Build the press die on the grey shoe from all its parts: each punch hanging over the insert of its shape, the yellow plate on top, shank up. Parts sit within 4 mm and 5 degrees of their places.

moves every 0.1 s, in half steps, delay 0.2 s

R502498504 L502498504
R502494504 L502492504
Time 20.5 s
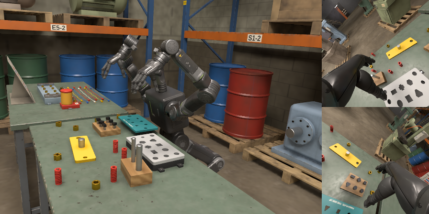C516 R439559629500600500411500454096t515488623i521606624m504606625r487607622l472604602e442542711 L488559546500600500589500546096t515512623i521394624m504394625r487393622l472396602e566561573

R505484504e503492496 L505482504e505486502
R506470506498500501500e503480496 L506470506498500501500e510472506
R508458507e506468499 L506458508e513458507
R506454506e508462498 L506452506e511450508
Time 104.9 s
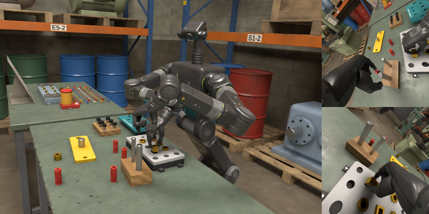C516 R502622536500600500413500450008t516530624i516562625m506545563r490543556l478542551e468570606 L493588490500600500586500449026t515482625i515425625m507457574r490460566l478461559e581570488

R503498501507496505500
R504498500516494509500
R505496497521492514500
R504496498522492515500
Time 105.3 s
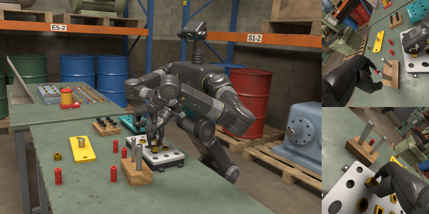C516 R502622536497600505414500448008t516530624i516562625m506545563r490543556l478542551e470569604 L493588490500600500586499449026t515482625i515425625m507457574r490460566l478461559e581570488

R504496498520492512500
R503496501515494510500
R501496502507496505500
hold
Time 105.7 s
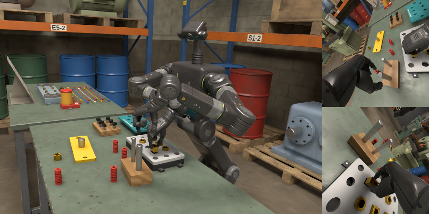C516 R502622536487597519417500444008t516530624i516562625m506545563r490543556l478542551e475565599 L493588490500600500586499449026t515482625i515425625m507457574r490460566l478461559e581570488

R499496503500500500500
R502498504
hold
R501500502e504514500
R501502502e505522502
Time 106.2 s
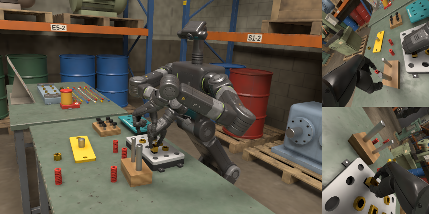C516 R502622536486597520418500443008t516530624i516562625m506545563r490543556l478542551e476565599 L493588490500600500586499449026t515482625i515425625m507457574r490460566l478461559e581570488

R501504502e505522502
R501504502e506516499
Re504512500
R499500503
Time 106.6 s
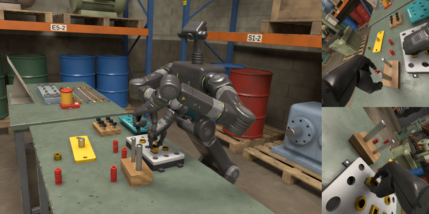C516 R502623536486597520418500443008t516530624i516562625m506545563r490543556l478542551e476569600 L493588490500600500586499449026t515482625i515425625m507457574r490460566l478461559e581570488

R500500504
R502502504
R502502504t500516495
R501502502
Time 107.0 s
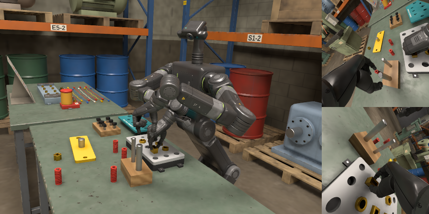C516 R502624536486597520418500443008t516530624i516562625m506545563r490543556l478542551e476570600 L493588490500600500586500449026t515482625i515425625m507457574r490460566l478461559e581569488

R501504502
R500508504
R500510504
R500496504
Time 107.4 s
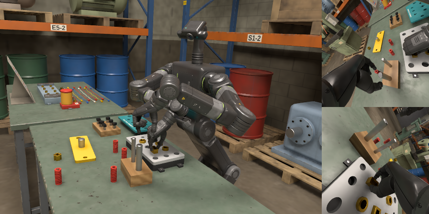C516 R502625535486597520418500443008t516530624i516562625m506545563r490543556l478542551e477571600 L493588490500600500586500449026t515482625i515425625m507457574r490460566l478461559e581569488

R498492505
hold
hold
hold
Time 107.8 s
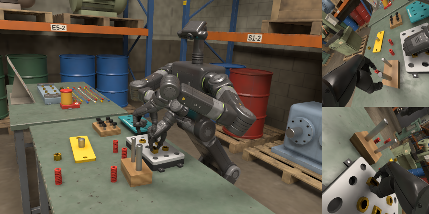C516 R502625536486597520418500443008t516530624i516562625m506545563r490543556l478542551e476571600 L493588490500600500586500449026t515482625i515425625m507457574r490460566l478461559e581569488

hold
hold
R502498504
R502500504
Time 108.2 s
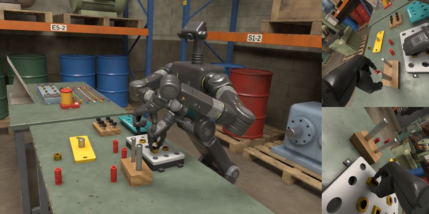C516 R502625536486597520418500443008t516530624i516562625m506545563r490543556l478542551e476571600 L493588490500600500586500449026t515482625i515425625m507457574r490460566l478461559e581569488

R502504504
R502508504
R502510504
R501504502500498500500
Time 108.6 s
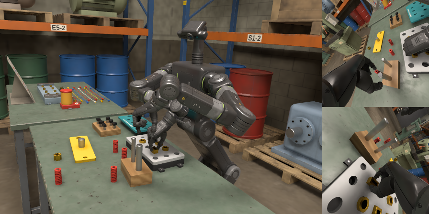C516 R502626536486597520418500443008t516530624i516562625m506545563r490543556l478542551e477571600 L493588490500600500586499449026t515482625i515425625m507457574r490460566l478461559e581569488

R501496502500500500500
hold
Rt499516496
R500498504
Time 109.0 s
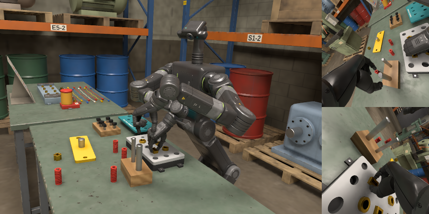C516 R502627536486597520418500443008t516530624i515562625m506545563r490543556l478542551e477571600 L493588490500600500586499449026t515482625i515425625m507457574r490460566l478461559e581569488

hold
hold
R500496504500498500500t500513496i503486495
Rt500505499i501494499
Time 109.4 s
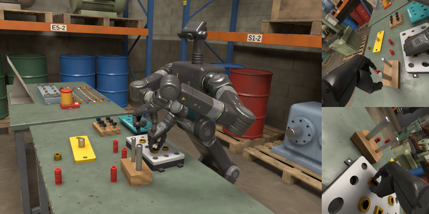C516 R502627536486597520418500443008t515530625i515562625m506545563r490543556l478542551e477571600 L493588490500600500586500449026t515482625i515425625m507457574r490460566l478461559e581569488

Rt500499500i499500500
R501490502t500499500i499501500
R498466501t500498500i500501500
R489442501497502499500t500498500i500502500
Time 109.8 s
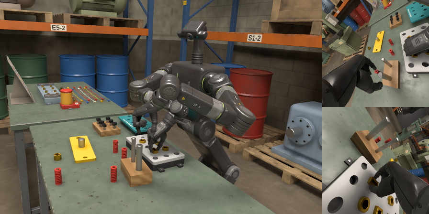C516 R502627536486597520418500442010t516529625i516564626m506545563r490543556l478542551e476571600 L493588490500600500586499449026t515482625i515425625m507457574r490460566l478461559e581569488

R456440499493506495500t500495500i500505500m500500502r500499502l500499501
R418454496486510491500t500491500i500510500m500499505r500500504l501497503e449484536
R390474493483512489500m500499504r500499504l500499503e438496554
R380490492480512488500t500496500m500499507r501497504l501498505e443506555
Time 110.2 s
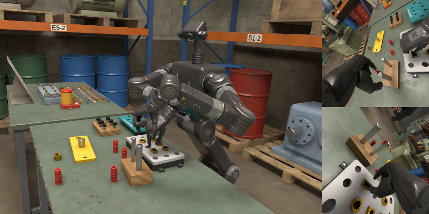C516 R499618535487598518417500444014t515526625i515566626m506545563r490543557l478542551e473566601 L493588490500600500586500449026t515482625i515425625m507457574r490460566l478461559e581569488

R386504491480512488500m500500506r500497504
R403518493484510491500m500500506r500499505l501499504
R437532497488506495500
R475542500r500500502l500500502
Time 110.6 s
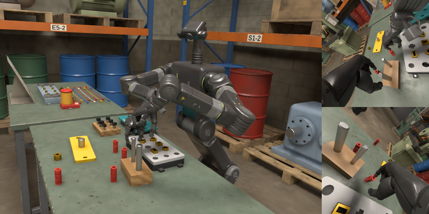C516 R472616532498600504412500452024t515519625i515575626m506543572r490540563l479539557e459567615 L493588490500600500586499449026t515482625i515425625m507457574r490460566l478461559e581569488

R496530502497502499500r500500501
R502510504
hold
hold
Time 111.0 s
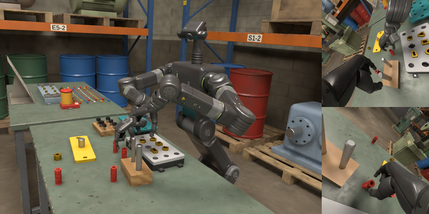C516 R467623532500600500411500454025t515519625i515575626m506543574r490540566l478539559e459571617 L493588490500600500586500449026t515482625i515425625m507457574r490460566l478461559e581569488

R502506504t500504500i500496500
R502514504t500506500i500494500
R501518502i500494500
R501516502t500505500i500493500
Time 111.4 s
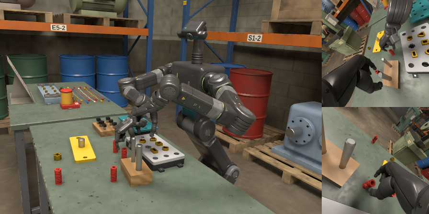C516 R467624532500600500411500454020t515522625i515572626m506543574r490540566l478539559e459571617 L493588490500600500586499449026t515482625i515425625m507457574r490460566l478461559e581569488

Rt500505500i500493500
Rt500505500i500493500
Rt499503500i500493500
Rt500504498i501494498
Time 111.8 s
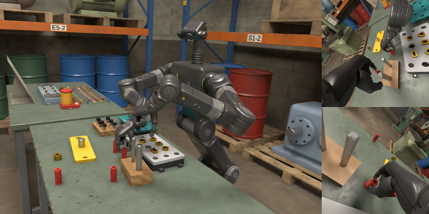C516 R467627532500600500411500454012t516527625i515565626m506543574r490540566l478539559e459572617 L493588490500600500586499449026t515482625i515425625m507457574r490460566l478461559e581569488

Rt500510497i501489496m500500498r500500498l501500498
Rt501516495i502486494m500500497r500500497
Rt501517495l501500497
R502492504t502514497i502489497m500500497r500500497
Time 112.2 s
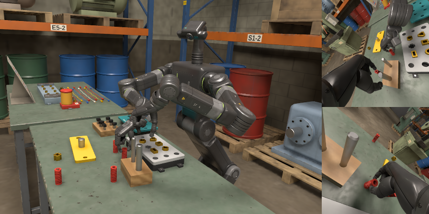C516 R467627532500600500411500454010t515527624i515562625m507544573r490540564l479539558e459572617 L493588490500600500586499449026t515482625i515425625m507457574r490460566l478461559e581569488

R501468506t501509498i501493498m500500497r500500497l501500497
R501438511t501507499i501494499m500500497e492476502
R504420525498498501500i501493498m500500497r500500497l500500498e483468511
R506420545i501492498m500500497r500501498l500501498e475466525
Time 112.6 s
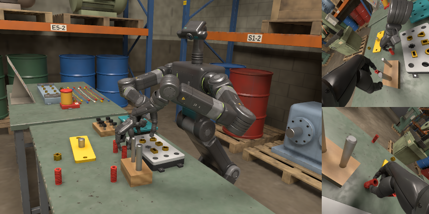C516 R467621532500600500411500454010t515528624i515563626m507544569r490540561l479539555e458570618 L493588490500600500586500449026t515482625i515425625m507457574r490460566l478461559e581569488

R508436575500498500500t501509497i501490497m500500497r500501498e465476546
R513454600500496500500t501511497i501489497m500500497r500501498e457466564
R516478614502496499500t501512497i502488497l500501499e457468573
R516492619502496499500t501514497i502486496m500501498r500501498l500501499e461480580
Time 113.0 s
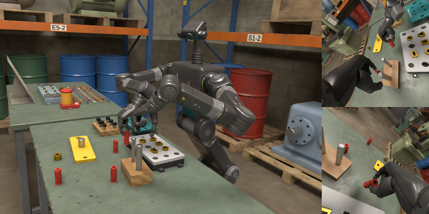C516 R469608543500600499412499453010t515528624i515563626m507544566r490541559l479540553e453565624 L493588490500600500586500449026t515482625i515425625m507457574r490460566l478461559e581569488

R517506616502496499500t501515496i502485495l500501499e468500581
R515516603502496499500m500501499r499501499l500501499e479510570
R510532565r499501499e489522547
R504542529502498499500
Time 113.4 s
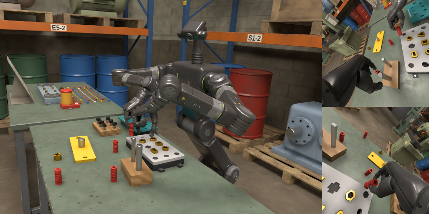C516 R472607567499600499413499450010t515529624i515563626m507545564r490541557l479541552e445561640 L493588490500600500586500449026t515482625i515425625m507457574r490460566l478461559e581569488

R501530511
R502512504
hold
hold
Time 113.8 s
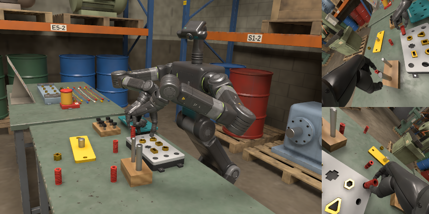C516 R472614573500600499414500449010t515529624i515562626m507545563r490542556l478542551e443565647 L493588490500600500586500449026t515482625i515425625m507457574r490460566l478461559e581569488

hold
R501500502
R502504499
R503506501
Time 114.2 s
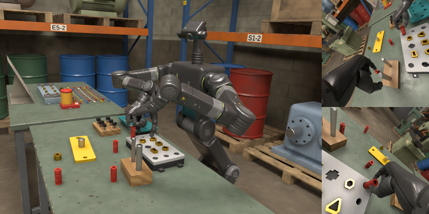C516 R473614573500600500414500449010t515529624i515562626m507545563r490542556l478542551e443566647 L493588490500600500586499449026t515482625i515425625m507457574r490460566l478461559e581569488

R501508502
R502510504
R502510504
R501508502500500500500
